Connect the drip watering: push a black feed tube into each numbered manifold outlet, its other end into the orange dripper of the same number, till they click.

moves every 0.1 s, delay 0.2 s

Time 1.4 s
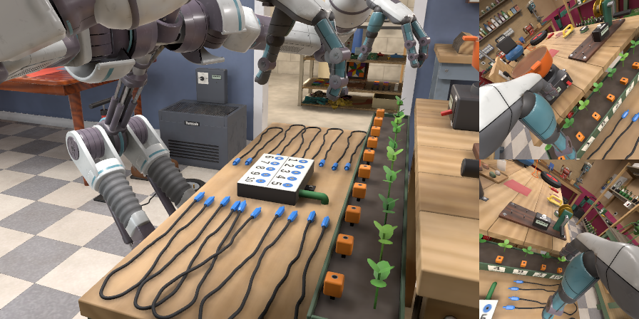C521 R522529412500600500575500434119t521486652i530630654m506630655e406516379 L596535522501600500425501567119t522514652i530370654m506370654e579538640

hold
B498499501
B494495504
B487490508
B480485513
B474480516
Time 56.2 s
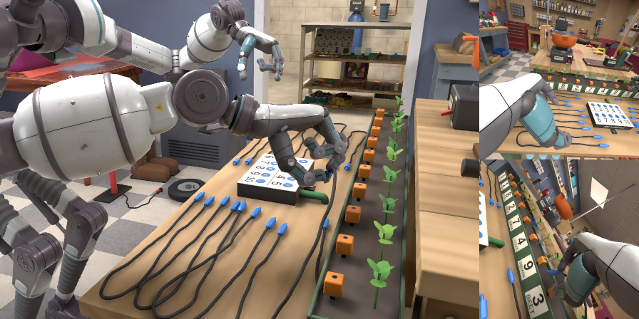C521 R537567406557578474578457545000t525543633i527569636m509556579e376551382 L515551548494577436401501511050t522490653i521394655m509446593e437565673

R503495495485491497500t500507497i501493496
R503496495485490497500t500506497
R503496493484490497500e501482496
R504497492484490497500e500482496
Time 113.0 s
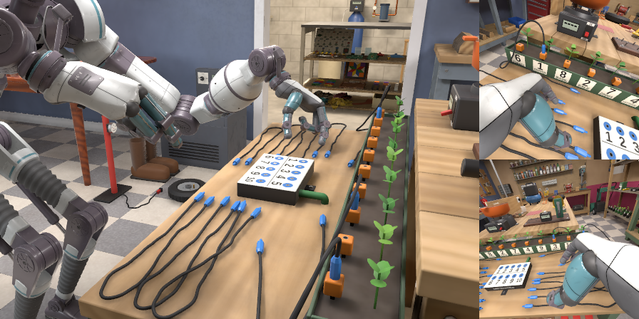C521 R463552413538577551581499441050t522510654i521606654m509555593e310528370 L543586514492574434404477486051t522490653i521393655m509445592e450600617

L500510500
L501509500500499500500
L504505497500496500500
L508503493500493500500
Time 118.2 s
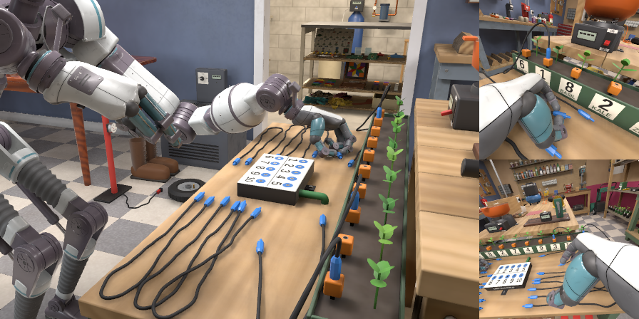C521 R462552413538577551581499441050t522510654i521606654m509555593e310528370 L567599510528577442410501457003t525460633i527428635m508446592e450604605

L500498500t500490496m501500496
L500496500m500500496
L501492500t500494498i501506498m500500496
L500490500t500497499i501504499m500500496
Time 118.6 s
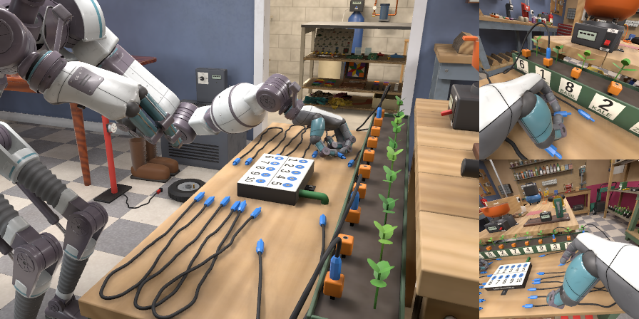C521 R463552413538577551581499441050t522510654i521606654m509555593e310528370 L567599510528577442410501457000t525458632i527431634m509446586e450604605

L500489500m500500496
L500490500m500500496e504495502
L500489500t500495499i501505498m500499497
L500490500
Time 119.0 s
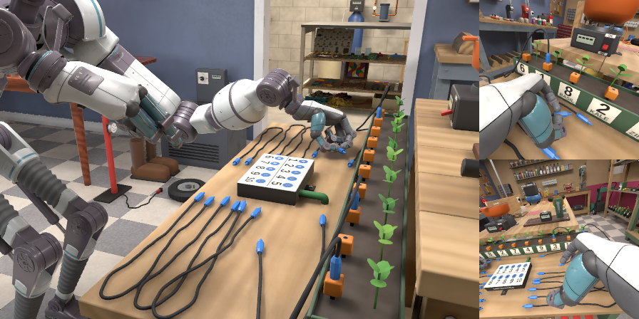C521 R463552413538577551581499441050t522510654i521606654m509555593e310528370 L567595510529577442410501457000t525458633i528431635m509445581e451603605

L500494500
hold
hold
L501494500502502498500
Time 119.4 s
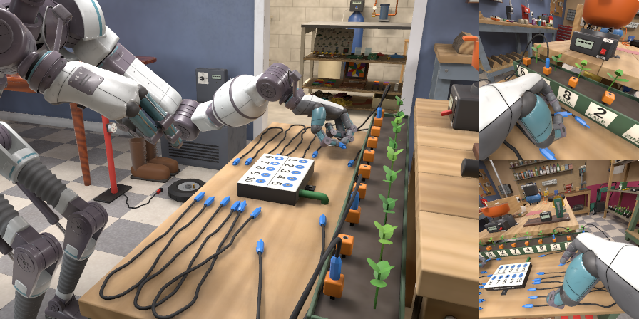C521 R463552413538577551581499441050t522510654i521606654m509555593e310528370 L567592510528577442410501457000t524458633i528431636m509444579e453601605

L502489499505505495500t501494497i501506497
L503486498508508493500i501507497
L503489497510510491500t501493497
L504488497511511490500
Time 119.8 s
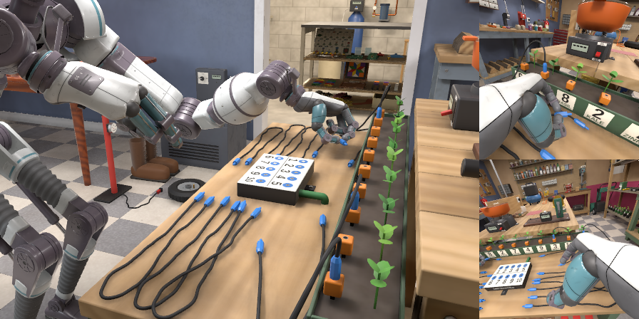C521 R463552413538577551581499441050t522510654i521606654m509555593e310528370 L568589510529578445408507461000t525458633i528431636m509444579e454600606

L503490497511512490500t501492497i501508496
L503490496511511491500e509486514
L503491495511511491500
L504490495510511490500
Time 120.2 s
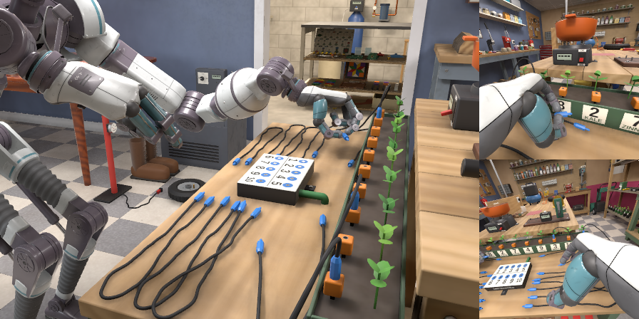C521 R463552413538577551581499441050t522510654i521606654m509555593e310528370 L569584509533582453406526480000t525458634i528432636m509444579e457595611

L503491496510512490500
L502492496511512491500
L502492495511511491500
L503492494510511490500t500493497i501507496
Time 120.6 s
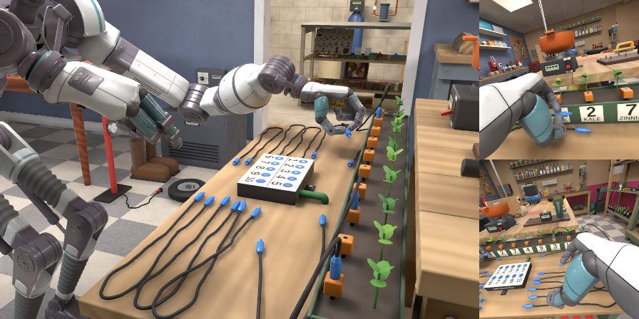C521 R463552413538577551581499441050t522510654i521606654m509555593e310528370 L571580507538584461409541501000t525458634i528432636m509444579e461589615

L502492493510511490500
L502492494510511491500t501492496i501508495
L501491494510511491500t501493497i501507496e508482510
L501493494511511491500t500491496i501508495
